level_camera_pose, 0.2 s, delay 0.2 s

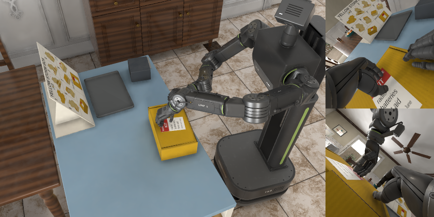R 24 1125 1025, -68 64 -36, -57 -77 -30, 5, tips 13 27 104, 13 53 105, 6 37 62, -8 34 55, -18 33 50. L 5 1127 940, 15 99 7, 98 -14 -10, 24, tips 13 -21 105, 17 -57 105, 3 -57 105, -10 -58 102, -23 -60 92. Base. Camera 2046, -1 74 67, 100 1 0
R506781506432564464443423470005t500500500i500500500m500500500r500500500l500500500 L501782485515599507598486490024t500500500i500500500m500500500r500500500l500500500 B500500500

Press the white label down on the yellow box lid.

R506783506433565464443424469030t499475502i500499500l501500499 L518783491515599507599486490028i501499500m500494502r500499500
